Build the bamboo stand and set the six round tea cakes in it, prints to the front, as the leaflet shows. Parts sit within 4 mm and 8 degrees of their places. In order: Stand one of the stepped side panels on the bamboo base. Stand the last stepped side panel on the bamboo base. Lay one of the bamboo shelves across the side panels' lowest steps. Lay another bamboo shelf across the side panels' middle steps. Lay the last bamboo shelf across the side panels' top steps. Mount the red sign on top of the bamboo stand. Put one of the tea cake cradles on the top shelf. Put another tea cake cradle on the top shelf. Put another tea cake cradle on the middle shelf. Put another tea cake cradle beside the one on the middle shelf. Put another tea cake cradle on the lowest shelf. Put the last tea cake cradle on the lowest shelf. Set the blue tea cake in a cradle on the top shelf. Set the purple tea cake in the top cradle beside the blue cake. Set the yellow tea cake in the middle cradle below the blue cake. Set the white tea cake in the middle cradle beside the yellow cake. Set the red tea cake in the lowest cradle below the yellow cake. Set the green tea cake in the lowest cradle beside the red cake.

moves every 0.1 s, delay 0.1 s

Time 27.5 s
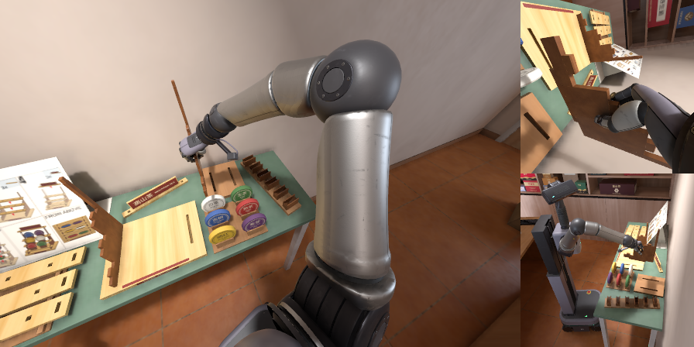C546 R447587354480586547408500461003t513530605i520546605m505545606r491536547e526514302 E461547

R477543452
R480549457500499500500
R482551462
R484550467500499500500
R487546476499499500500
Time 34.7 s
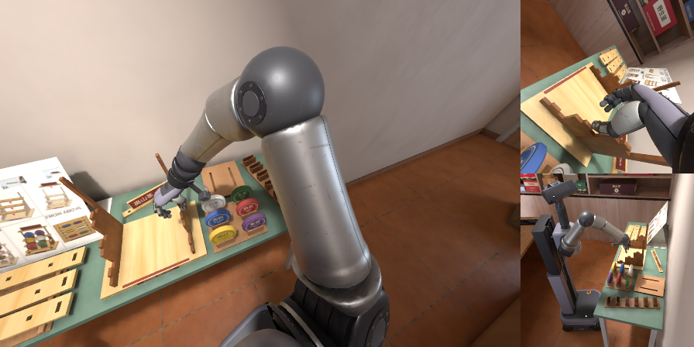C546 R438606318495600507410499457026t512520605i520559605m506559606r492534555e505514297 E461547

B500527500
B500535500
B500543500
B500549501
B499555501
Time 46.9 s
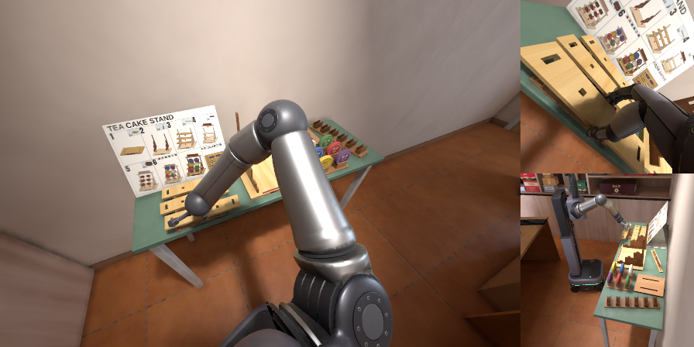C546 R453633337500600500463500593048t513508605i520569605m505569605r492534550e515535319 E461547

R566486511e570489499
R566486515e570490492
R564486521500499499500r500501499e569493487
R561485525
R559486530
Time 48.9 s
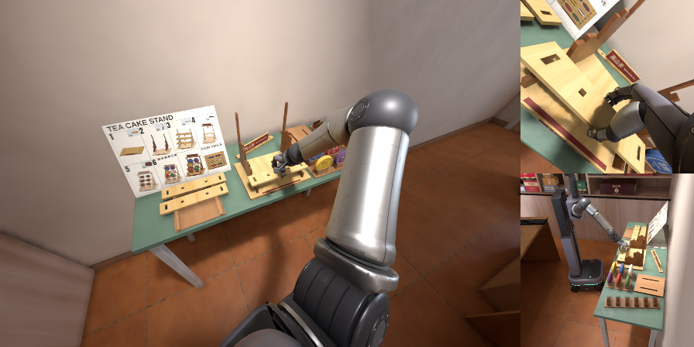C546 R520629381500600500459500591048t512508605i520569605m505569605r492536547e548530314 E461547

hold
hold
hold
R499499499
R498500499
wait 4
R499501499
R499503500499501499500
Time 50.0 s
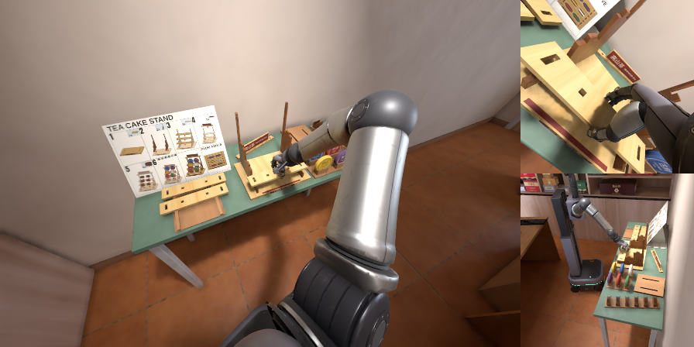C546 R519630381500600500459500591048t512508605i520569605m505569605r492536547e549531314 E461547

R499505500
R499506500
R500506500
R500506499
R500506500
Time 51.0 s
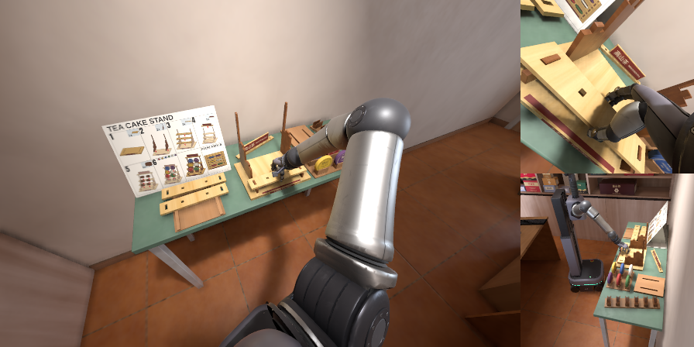C546 R519635382501600499460501592048t512508605i520569605m505569605r492536547e550535316 E461547

hold
R500500499t501518498i499491500m500491499
R500499499t500504500i500498500m500498500
R500498499t500499500i500501500m500501500
R499495499t500498500i500502500m500502500
R498484498t500497500i500503500m500503500
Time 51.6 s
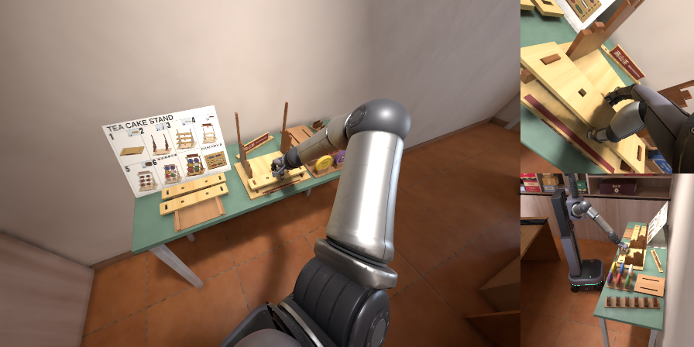C546 R520635382501600499460501592052t512506605i520570605m505570606r492536547e550535316 E461547

R495471495t500496500i500505500m500505500r500500501
R484466485t500495500i500506500m500506500r500499504
R472467473t500497500r500499504
R462473463t501499500r500499505e502477479
R457476459r500499504e507482480
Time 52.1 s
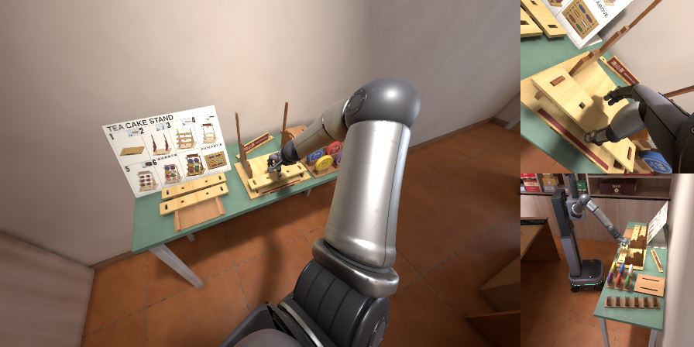C546 R512623375501600499460501592064t512501605i520577605m505577606r492535551e545523310 E461547

R452481459500500500500r500499504e505488486
R448484461
R443489465
R441493469
R439497473
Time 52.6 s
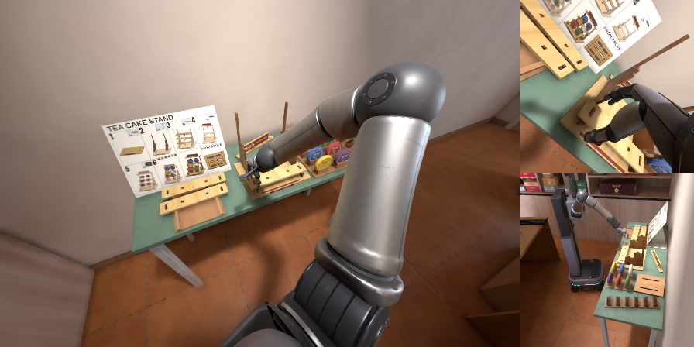C546 R493617360501600500460501592064t513501605i520577605m505577606r492534555e544520306 E461547

R438500477e462502509
R438505481
R439509486
R442514490
R446517494
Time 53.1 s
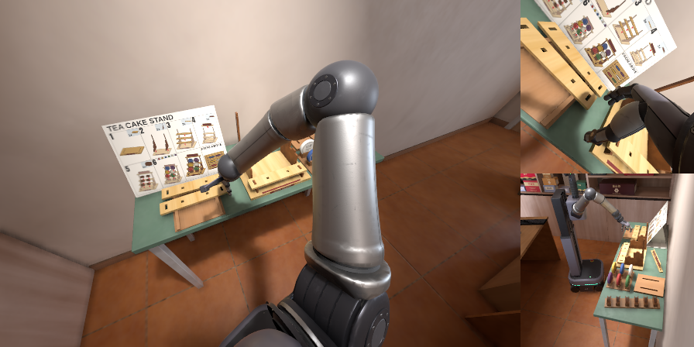C546 R467618352501600499460501592064t513501605i520577605m505577606r492534555e527520309 E461547

R449520497
R451523500501500501500
R452525501
R454526502
R459524502
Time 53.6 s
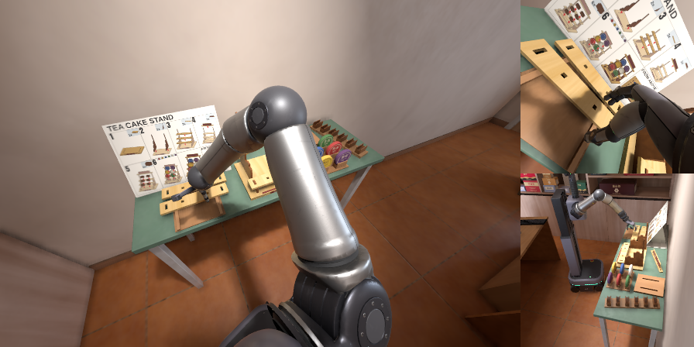C546 R444629352501600500460500592064t513501605i520577605m505577606r492534555e503531313 E461547

R465520501
R477512500
hold
hold
hold
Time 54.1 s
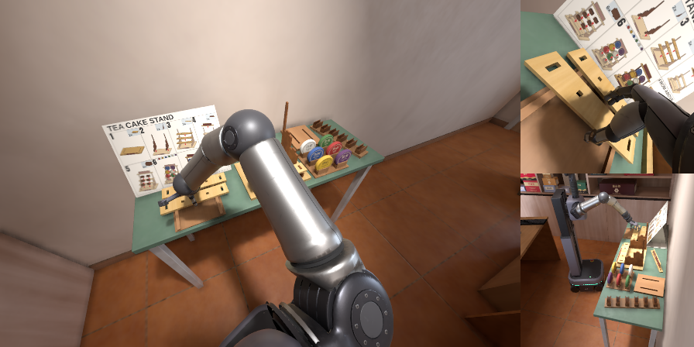C546 R435634352501600500460500592064t513501605i520577605m505577606r492534555e496538313 E461547

hold
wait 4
R501499500
hold
R501499500
hold
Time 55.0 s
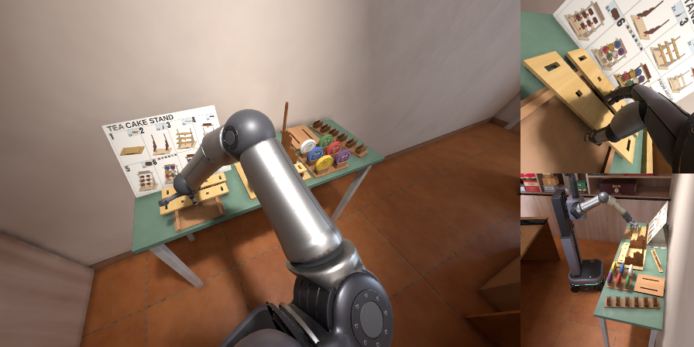C546 R435634353500600500460500592064t513501605i520577605m505577606r492534555e496538313 E461547

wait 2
R500501499
R500504499
R501506499
R500507499
R500506499
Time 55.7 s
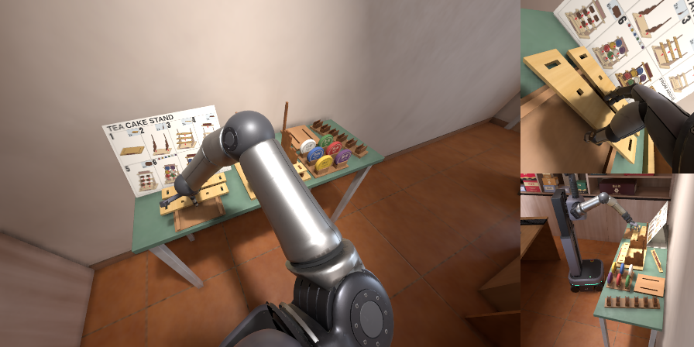C546 R435636353500600500460500592064t513501605i520577605m505577606r492534555e496539314 E461547

R500506499
R500506499
R500507499
R500508499
R500499499
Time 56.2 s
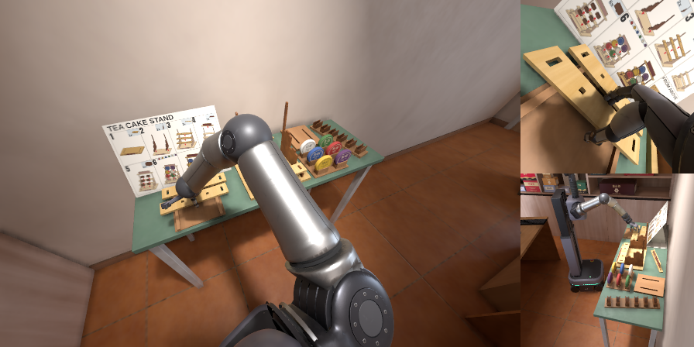C546 R435638353500600501460499592063t513501605i520577605m505577605r492534555e494541314 E461547

hold
hold
hold
hold
hold
R501500498
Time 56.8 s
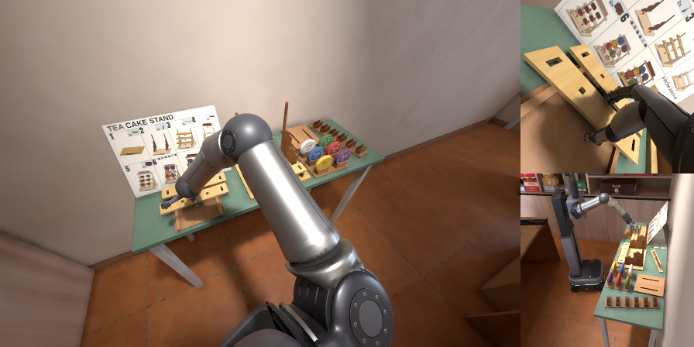C546 R435638353500600500460500592064t513501605i520577605m505577605r492534555e495540314 E461547

R501501497
R502501496
R502501494
R503501493
R503500492m500498500
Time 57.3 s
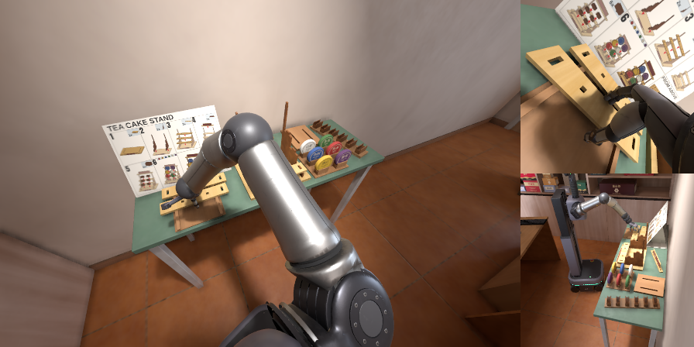C546 R436638351500600501460499592065t513501605i520577605m505579605r492534555e495540314 E461547

R503497493m500497500
R502494496
R499492502m500497500
R496493507m500499500
R496495507m500501500
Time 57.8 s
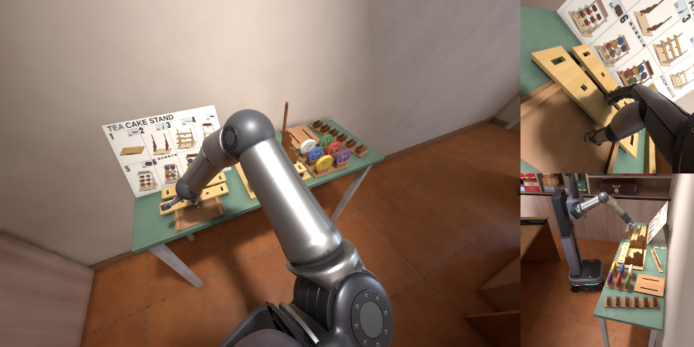C546 R436636351500600500460500592063t513501605i520577605m505576605r492534555e496538313 E461547

R497498504
hold
hold
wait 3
R499500501500499501500
R498502502500498501500
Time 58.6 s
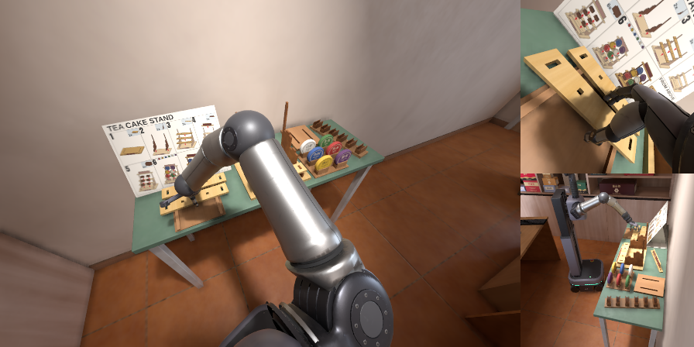C546 R435636352500600500460500592064t513501605i520577605m505577605r492534555e495539313 E461547

R498504503
R498505502
R499506500
R499507499
R500507499
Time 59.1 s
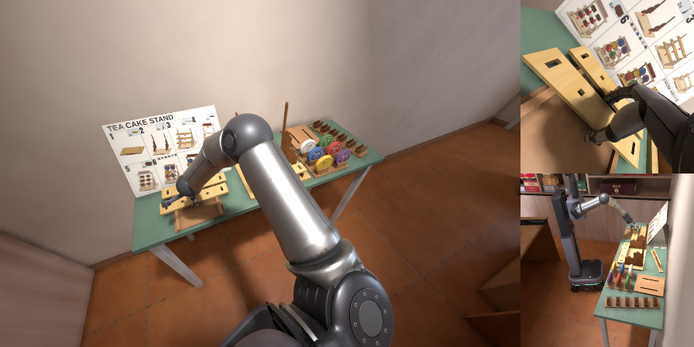C546 R435638353500600500458500591064t513501605i520577605m505577605r492534555e495541314 E461547

R500506499
R500507499
R500507499i500499500
R500505498
R501503497
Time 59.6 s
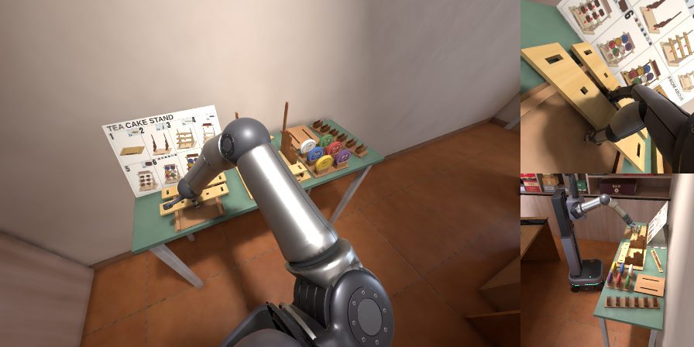C546 R435641353500600500458500591064t513501605i520577605m505578605r492534555e494543315 E461547

R502502495
R502501494
R502500493
R503499492
R502497494
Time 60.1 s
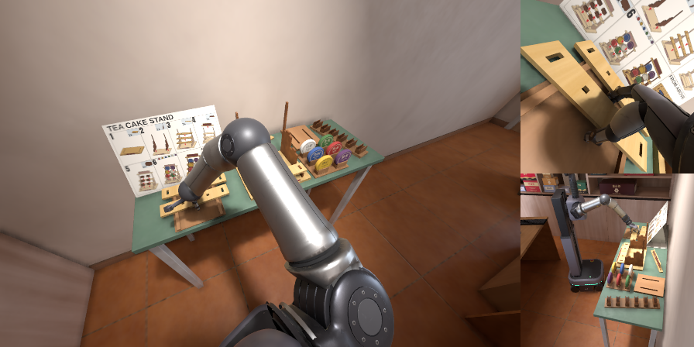C546 R435642351499600500458500591064t513501605i520577605m505578605r492534555e494542315 E461547

R502494496
R501493497
R500493499
R499495502
R497496505
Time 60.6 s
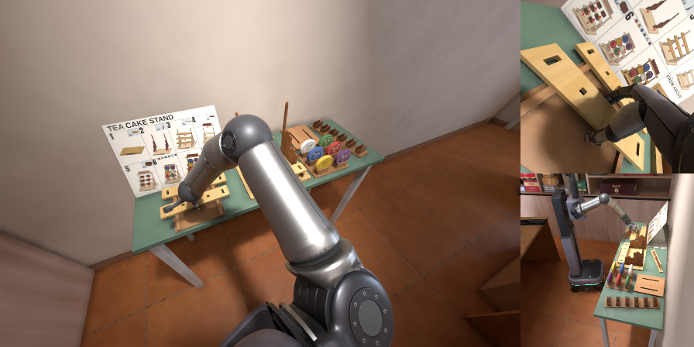C546 R436640351499600500458500591064t513501605i520577605m505578605r492534555e495541314 E461547

R497497506
R497497505
R498498503
hold
hold
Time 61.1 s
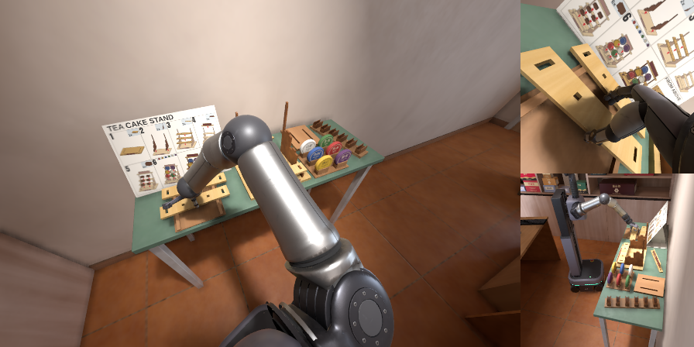C546 R435639353499600500458500591064t513501605i520577605m505578605r492534555e495541314 E461547

Rt500501500
hold
hold
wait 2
R501502496500499500500
R502505494500498499500
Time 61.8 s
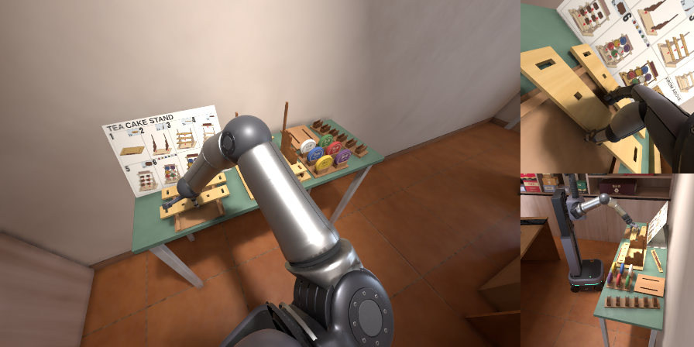C546 R435639353499600500458500591063t513501605i520577605m505578605r492534555e494541314 E461547

R502506494
hold
hold
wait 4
Rt500504500i500495500m500495500
hold
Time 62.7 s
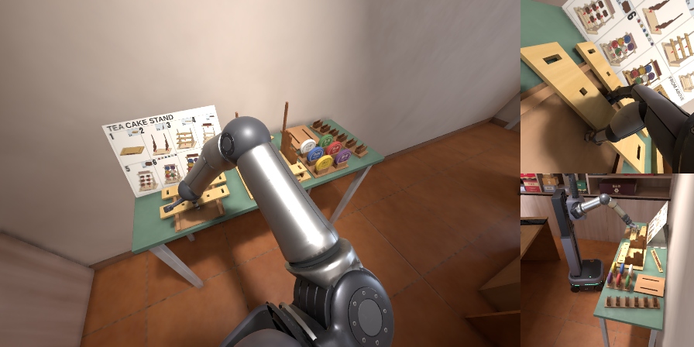C546 R435641352500600500457500590063t513502605i520577605m505577605r492534555e494542314 E461547

Rt500504500i500495500m500495500
Rt500504500i500495500m500495500
Rt500504500i500495500m500495500
Rt499500500i500499500m500495500
Rt500505500i500498500m500498500
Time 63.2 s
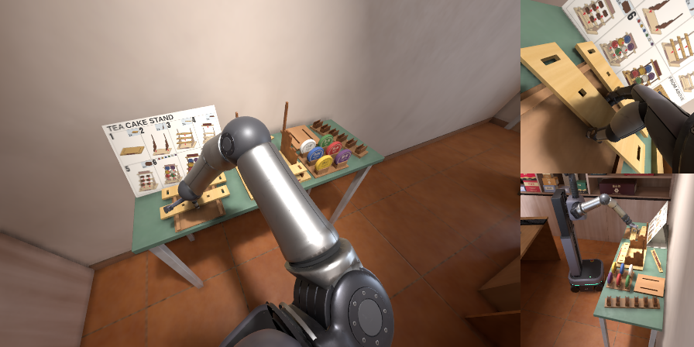C546 R435641352500600500457500590052t513505605i520570605m505569606r492534555e494542314 E461547

Rt501516499i499493500m500494499r500500498
Rt502526496i499488499m500490497
Rt501527496i499487499m500488497r500500497
R501492499t501527495i499485498m499486497
R503480499r500500498
R512467500t502527495r500500498
R525459501m500487497r500500498
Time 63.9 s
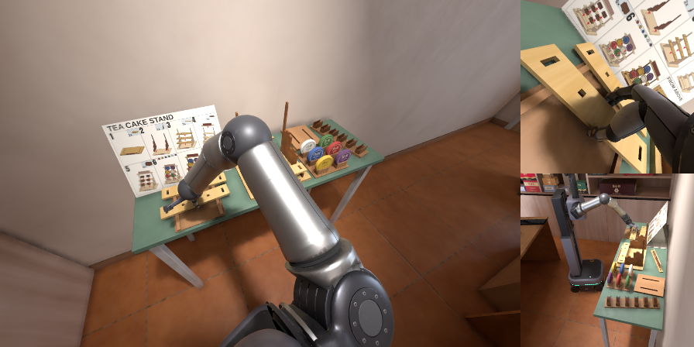C546 R436638352500600500457500590048t513508605i520569605m505569605r492534552e496538313 E461547

R538455502
R546454502r500500498
R550455504500501500500
R552458506
R555463510r500501499
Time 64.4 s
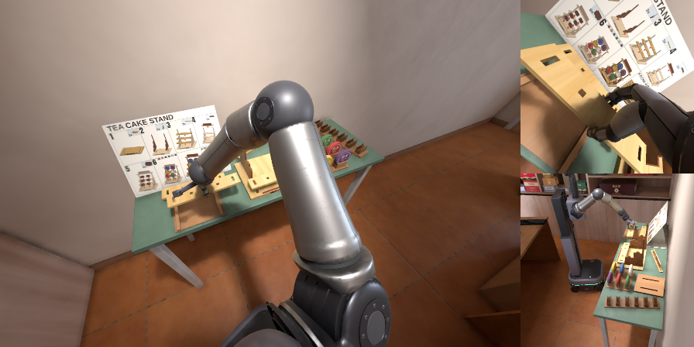C546 R450621353500600500457500590048t513508605i520569605m505569605r492534549e511525311 E461547

R558469515
R559478521
R560486526500501500500r500501499
R558493530
R557496534
